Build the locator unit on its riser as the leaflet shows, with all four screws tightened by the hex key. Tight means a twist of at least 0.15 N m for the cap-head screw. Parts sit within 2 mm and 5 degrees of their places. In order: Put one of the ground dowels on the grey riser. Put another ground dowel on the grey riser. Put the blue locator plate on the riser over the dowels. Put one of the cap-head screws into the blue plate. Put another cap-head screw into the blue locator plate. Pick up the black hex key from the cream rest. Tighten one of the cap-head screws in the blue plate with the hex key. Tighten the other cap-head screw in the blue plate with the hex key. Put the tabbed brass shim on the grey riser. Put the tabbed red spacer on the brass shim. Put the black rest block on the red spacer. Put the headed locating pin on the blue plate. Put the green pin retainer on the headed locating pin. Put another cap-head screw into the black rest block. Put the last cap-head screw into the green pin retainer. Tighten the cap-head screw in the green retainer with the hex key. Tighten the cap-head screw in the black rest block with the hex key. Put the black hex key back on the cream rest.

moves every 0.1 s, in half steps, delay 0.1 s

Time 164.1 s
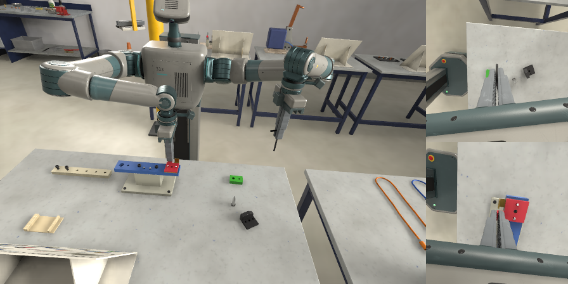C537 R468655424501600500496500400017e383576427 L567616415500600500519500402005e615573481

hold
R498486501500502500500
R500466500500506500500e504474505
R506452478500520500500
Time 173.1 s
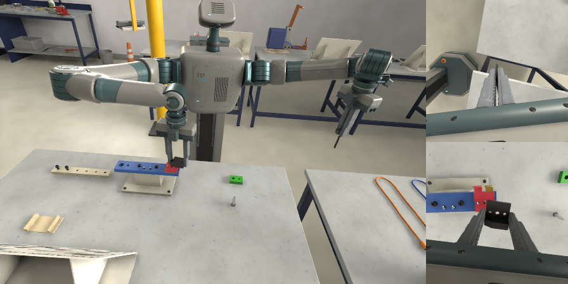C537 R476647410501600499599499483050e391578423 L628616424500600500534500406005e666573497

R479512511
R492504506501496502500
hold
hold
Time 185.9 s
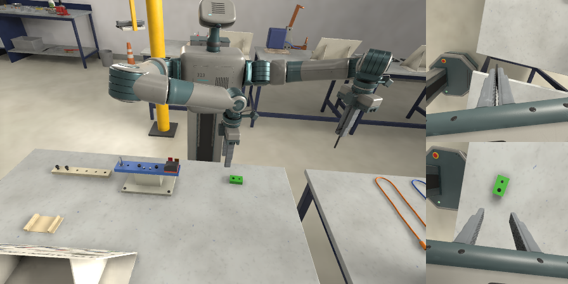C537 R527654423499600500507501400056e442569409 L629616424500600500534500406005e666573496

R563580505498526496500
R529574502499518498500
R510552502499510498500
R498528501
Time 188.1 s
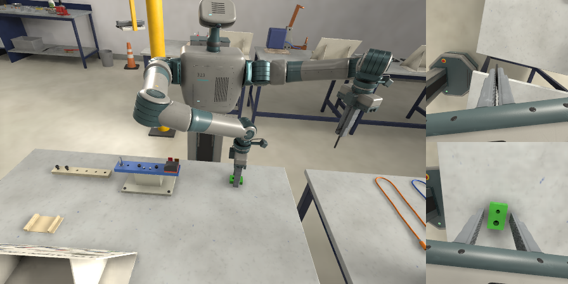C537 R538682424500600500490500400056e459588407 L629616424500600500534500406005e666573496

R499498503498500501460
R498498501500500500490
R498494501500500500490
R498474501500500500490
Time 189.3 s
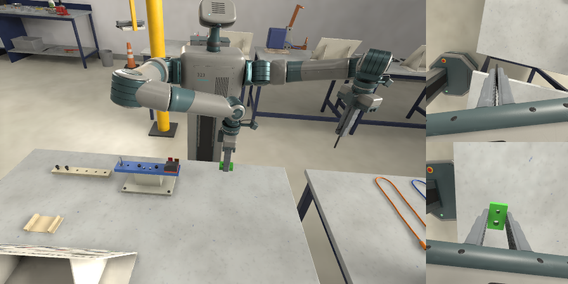C537 R522660423500600499491499400036e440572409 L629616424500600500534500406005e666573496

R362450495e359472537
R362450495501498502500e361474546
R361452495e359484553
R360452494e359490562
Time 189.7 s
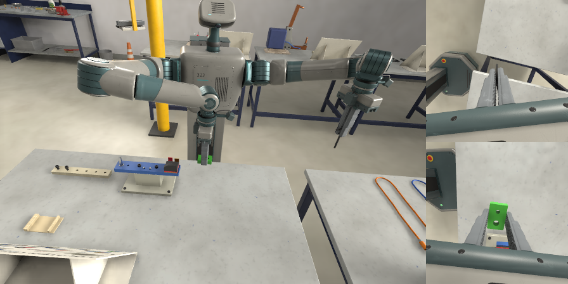C537 R500652421501600499492499400036e416567414 L629616424500600500534500406005e666573496

R360452494501498502500e360494570
R362452493e365500576
R362452495501498502500e373500584
R362452493500498500500e378508590
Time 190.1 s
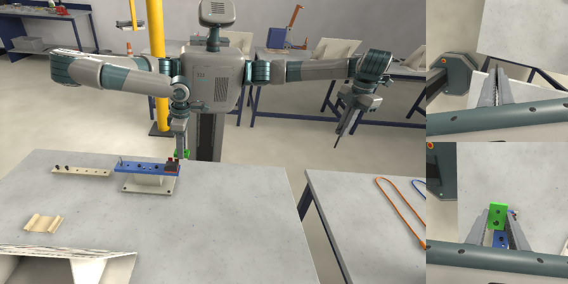C537 R477644419500600499493499400036e392566425 L629616424500600500534500406005e666573497

R360452494e383512597
R360452494501498502500e390518598
R360456494501498502500e403524597
R360462494e412528597
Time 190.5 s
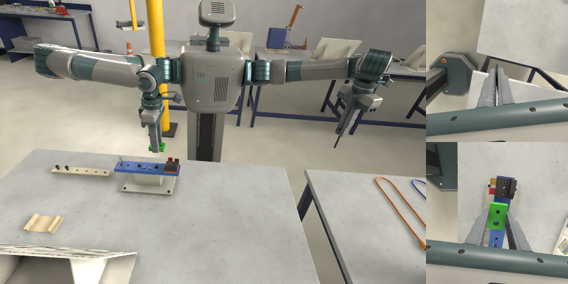C537 R454636418501600499494499400036e372567441 L628616424500600500534500406005e666573497

R362476493
R376508495501498502500
R398540496
R436558498
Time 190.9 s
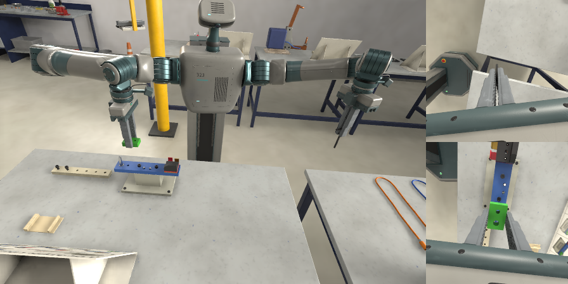C537 R432632416501600499495499400036e357573458 L628616424500600500534500406005e666573496

R467556499
R489536500
hold
hold
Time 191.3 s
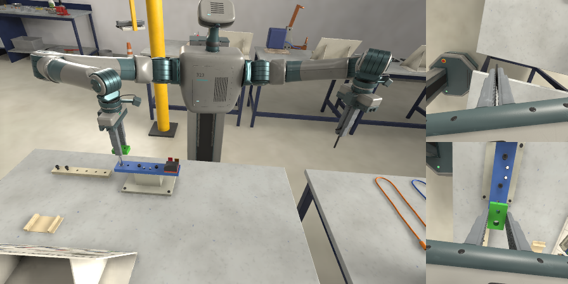C537 R424641416500600500496500400036e353580463 L628616424500600500534500406005e666573496

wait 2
R501498502
hold
R501498502
R501498502
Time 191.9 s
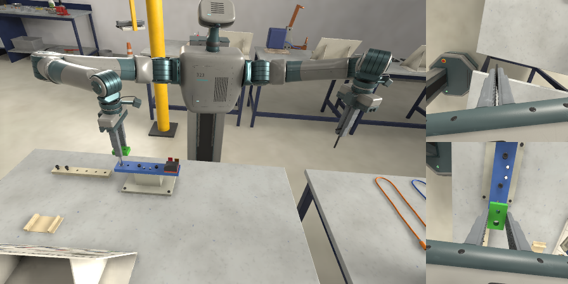C537 R424642416500600500496500400036e353580463 L628616424500600500534500406005e666573496

R501498502
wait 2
R501514502
R499530503
R499542503
R499542503e501506497
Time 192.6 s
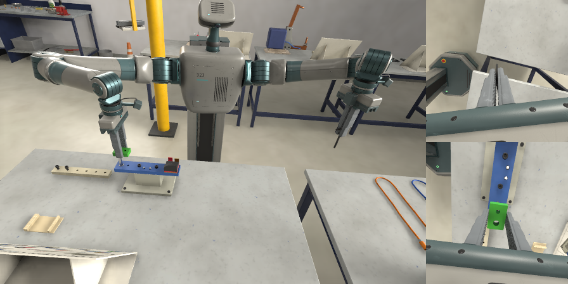C537 R424644416500600500496500400036e353581462 L628616424500600500534500406005e666573496

R499538503e504508494
R501536502e502510495
R502534504e502510495
R501532502e502510495
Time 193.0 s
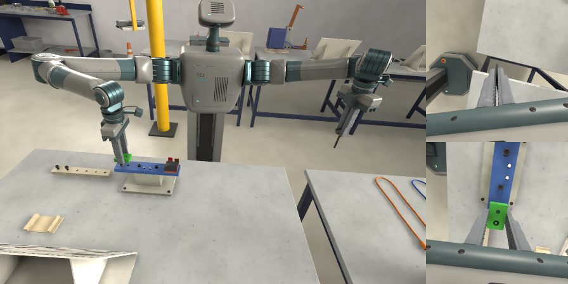C537 R424651416500600500496500400036e353583462 L628616424500600500534500406005e666573496

R499530503
R499526503
R499516503 L499498503
hold
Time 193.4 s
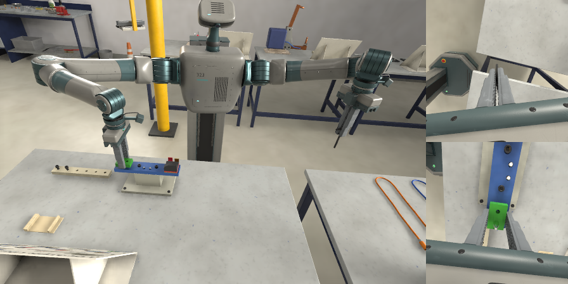C537 R424657416500600500496500400036e353585462 L628616424500600500534500406005e666573496

hold
hold
R499502503501502502514
R499502503499502503512
hold
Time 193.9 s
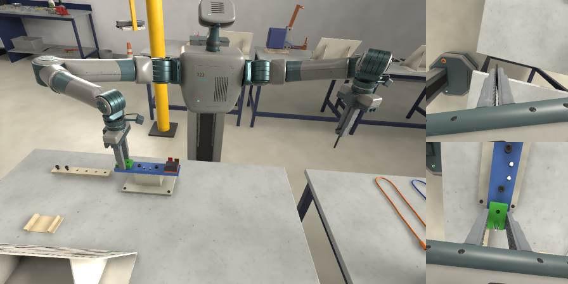C537 R424658416500600500496500400044e353585462 L628616424500600500534500406005e666573496

hold
R501494502500498500500
R501476502499496498500
R501452502499490498500
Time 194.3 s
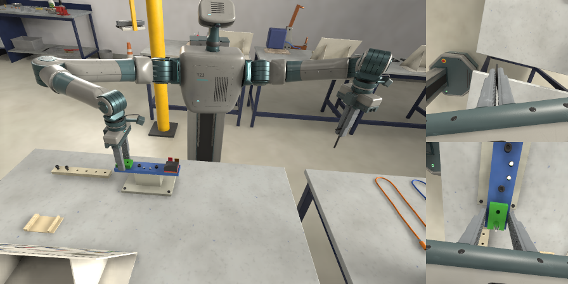C537 R424658416499600500495500400048e353585461 L628616424500600500534500406005e666573496

R500420500500466500500
R500400496500438500500
R510408472502412499500e520462476
R520436446502400499500e531466456
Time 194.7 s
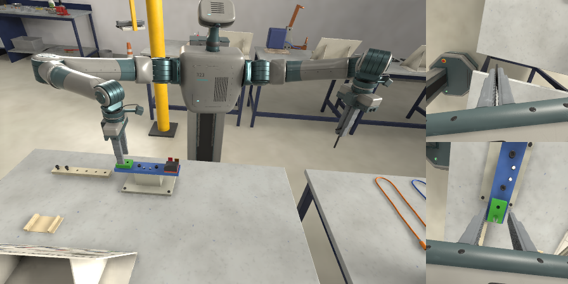C537 R424647415499600499512499401048e353582462 L628616424500600500534500406005e666573496

R526480425502400499500
R528516420500412500500
R523532433500432500500
R515532450498454501500
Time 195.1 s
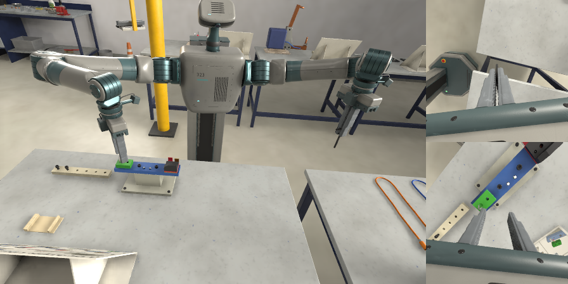C537 R428641405500600500563500422048e358578454 L628616424500600500534500406005e666573496

R508520473
R503510488
hold
hold
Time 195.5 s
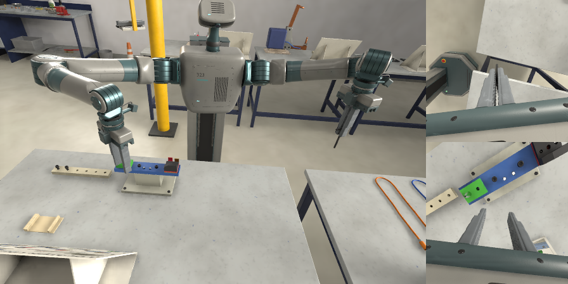C537 R430645398500600500577500436048e362579449 L628616424500600500534500406005e666573496

hold
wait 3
R497496503
hold
hold
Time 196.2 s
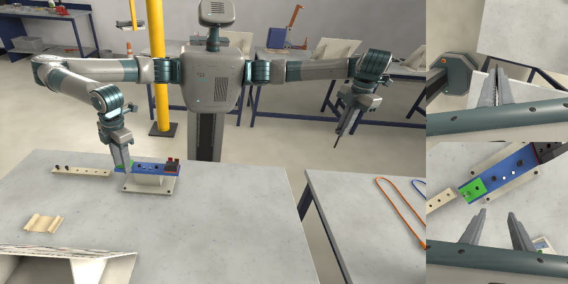C537 R430645398500600500577500436048e362579449 L628616424500600500534500406005e666573496

hold
B500500499
B502497491
B506491476
B509483460
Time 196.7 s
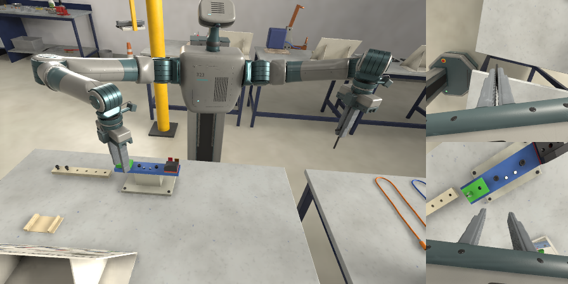C537 R427645399499600500576500435048e361579450 L626616422499600499533500406005e666573495

B512477446
B514473435
B516471429
B516471428
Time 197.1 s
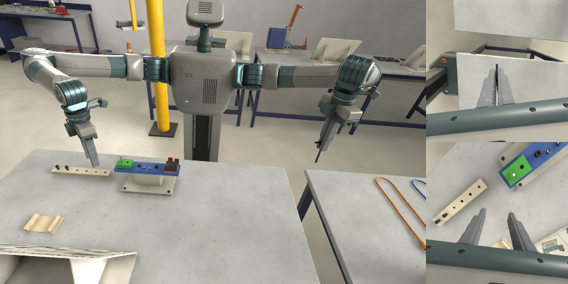C537 R396646407500600500564500423048e341579467 L596616397500600500517500401005e649573466

B515473432
B512476441
B510481453
B507488469
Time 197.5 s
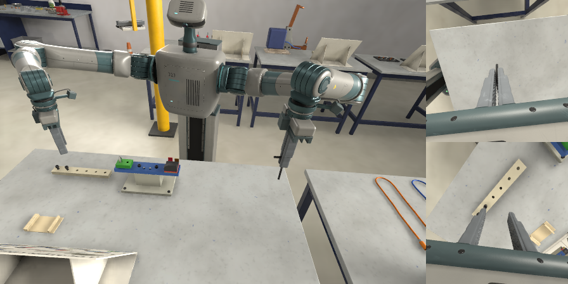C537 R364646423500600500549500413048e320579493 L558616376500600500499500400005e623573433

B503495485
hold
hold
hold
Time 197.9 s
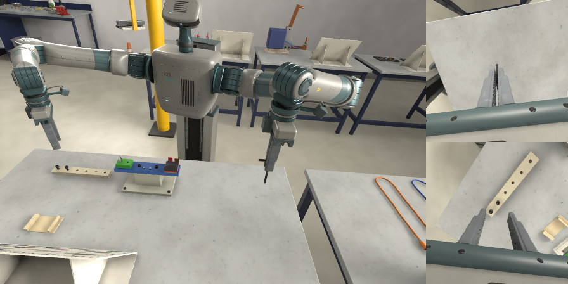C537 R358645427500600500545500411048e315579501 L550616373500600500495500400005e613573424

hold
R496502502
hold
hold
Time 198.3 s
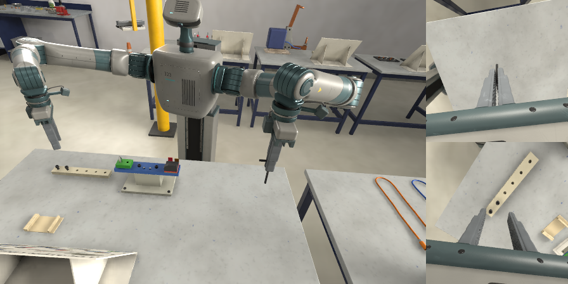C537 R357645427500600500545500411048e315579501 L550616373500600500495500400005e614573424

hold
R503518501500500500476
R503542501
R503570501
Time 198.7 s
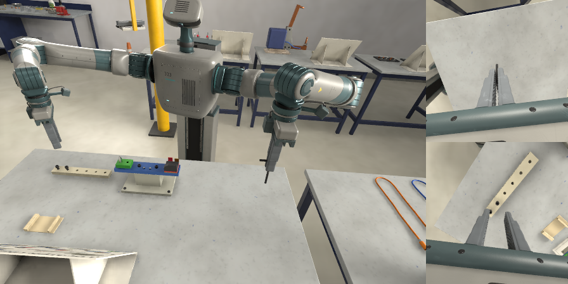C537 R358647427500600500545500411024e315580501 L550616373500600500495500400005e614573424

R503582501500498500500
R503576501
R503560501
R503534501
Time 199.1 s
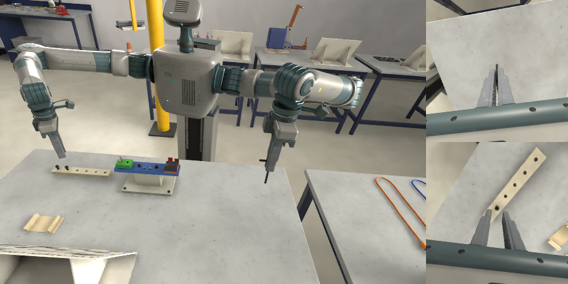C537 R358660427500600500546500411024e315585499 L550616373500600500495500400005e614573424

hold
hold
hold
R499520503
R497540503e500510496
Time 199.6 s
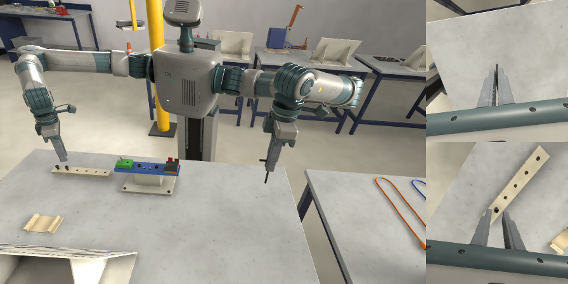C537 R359663426500600500546500411024e315587499 L550616373500600500495500400005e614573424

R497556503
R498554501
R498546501
R501536502
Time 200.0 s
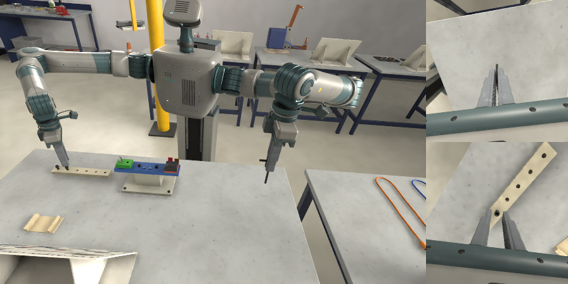C537 R358670426500600500546500411024e315589498 L550616373500600500495500400005e614573424

R501522502
hold
hold
hold
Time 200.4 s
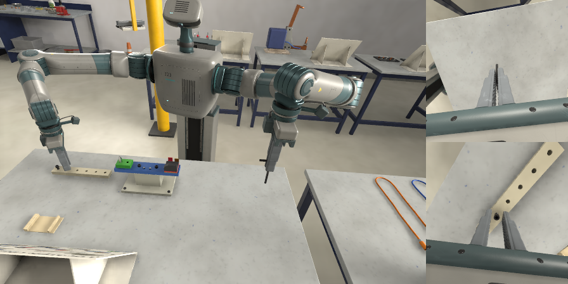C537 R358675426500600500546500411024e315591498 L550616373500600500495500400005e614573424

hold
R499498503500500500476
hold
hold
hold
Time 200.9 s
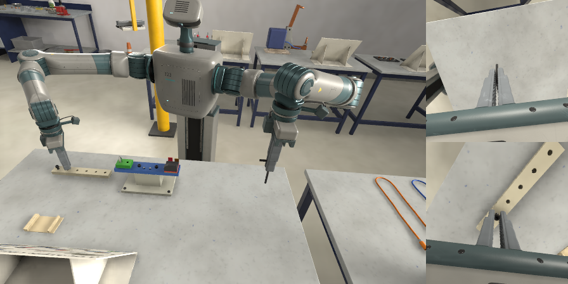C537 R358675426500600500546500411012e315591498 L550616373500600500495500400005e614573424

R501486502
R501462502
R519438505498494501500
R548420510500488500500
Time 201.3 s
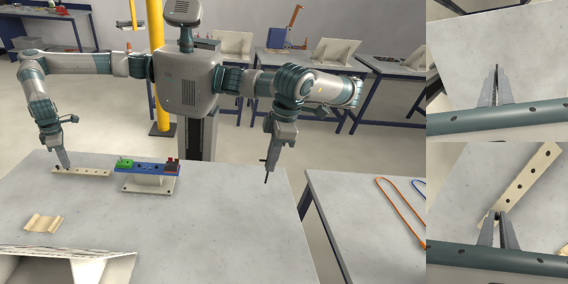C537 R358672426500600500546500411012e314591498 L550616373500600500495500400005e614573424

R583420516500480500500e513460466
R611434519500474500500e519460448
R628450523500470500500e527462432
R638464525502466499500
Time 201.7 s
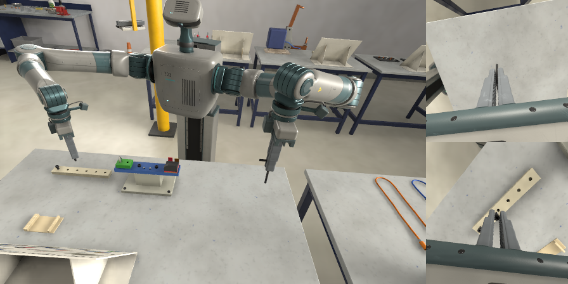C537 R372660429499600499556500417012e316585495 L550616373500600500495500400005e614573424

R642470525501464497500
R643472523501460497500
R642470516501458497500e563470390
R643470512502458499500e575464382
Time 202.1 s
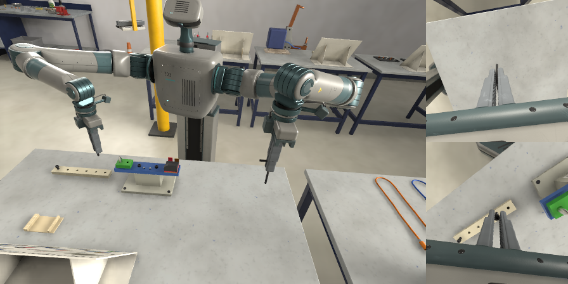C537 R395655433499600499572500431012e322580480 L550616373500600500495500400005e614573424

R643470503502458499500e587462379
R642470495499456498500e597464383
R640470485499456498500
R638468477499458498500
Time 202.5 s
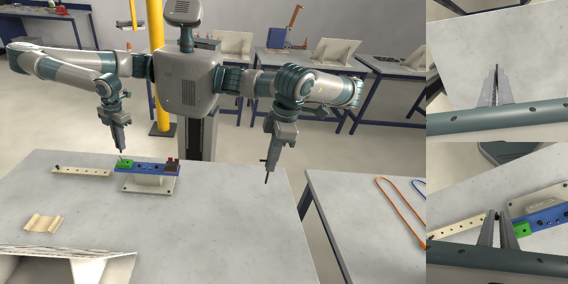C537 R419650433499600500587501451012e337573460 L551616373500600500495500400005e614573424

R637470469499460498500
R636468461499460498500e622478410
R632470453499462498500
R630468448499464498500
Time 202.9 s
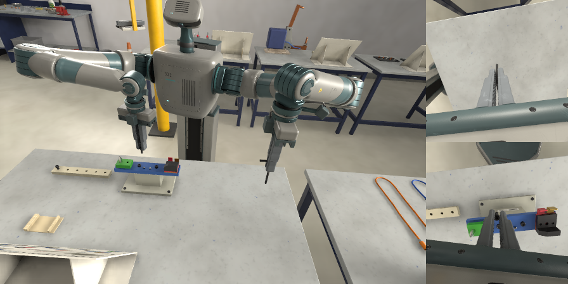C537 R442645427499600500596501473012e356569443 L551616373500600500495500400005e614573424

R625474446499468498500
R619478448499474498500
R599492457499480498500e599504457
R571508469497486499500e574506470
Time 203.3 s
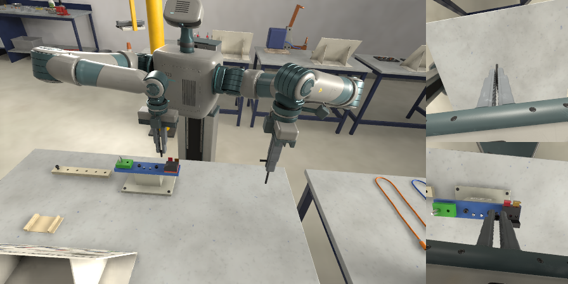C537 R463641418500600501600500491012e377567431 L551616373500600500495500400005e614573424

R540516482497492499500
R517514495
hold
hold
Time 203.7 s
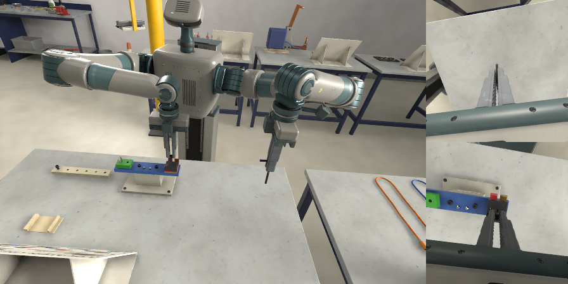C537 R471643415500600500600500496012e387568428 L551616373500600500495500400005e613573424

hold
hold
R499510503
R498524501
R499530503
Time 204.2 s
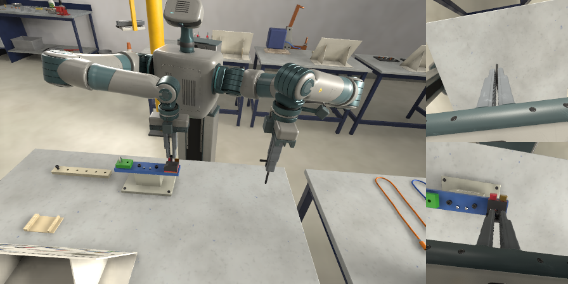C537 R471644415500600500600500496012e387568427 L551616373500600500495500400005e614573424

R499528503
R499522503
R497516503
hold
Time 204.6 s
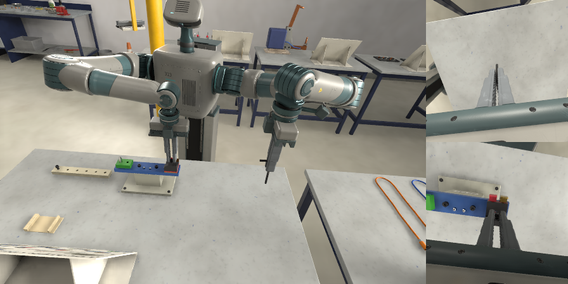C537 R471649415500600500600500496012e387571427 L551616373500600500495500400005e614573424

hold
R499500503
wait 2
R499506503
R499512503
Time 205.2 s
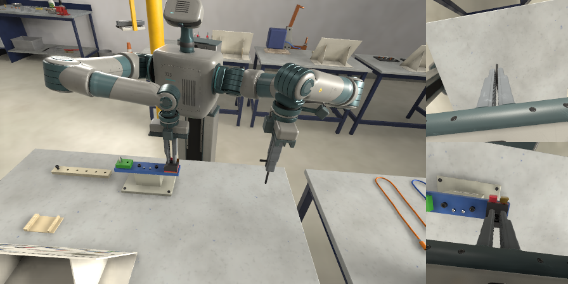C537 R471650415500600500600500496012e387572426 L551616373500600500495500400005e614573424

R499516503
R499512503
R499508503
hold
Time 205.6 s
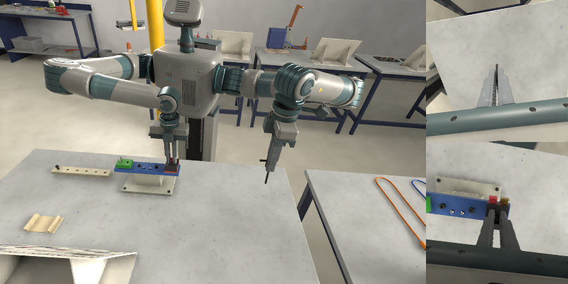C537 R471653415500600500600500496012e387574426 L551616373500600500495500400005e614573424

hold
R501502502500500500514
R501502502500500500513
hold
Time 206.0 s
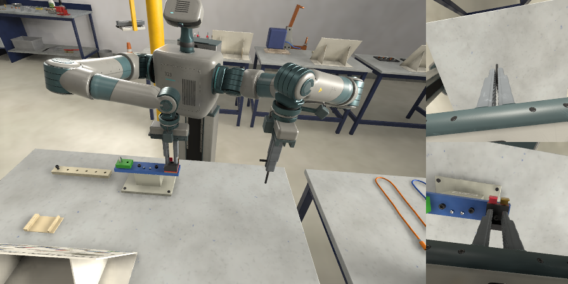C537 R471653415500600500600500496025e387574426 L551616373500600500495500400005e614573424

hold
R497494503
R497474503
R493450503500504500500
R469426505500510500500
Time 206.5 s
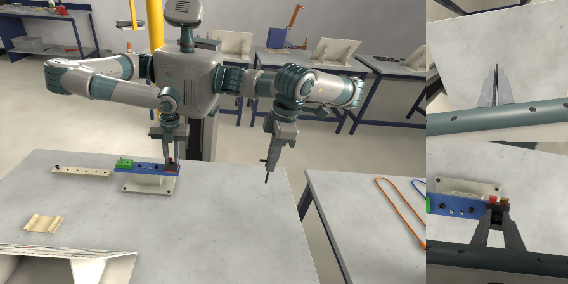C537 R471652415500600500600500496025e387574426 L551616373500600500495500400005e614573424

R440418509500516500500
R403434512500522500500e409464546
R376460517500524500500e390478557
R361488517500528500500e378496564
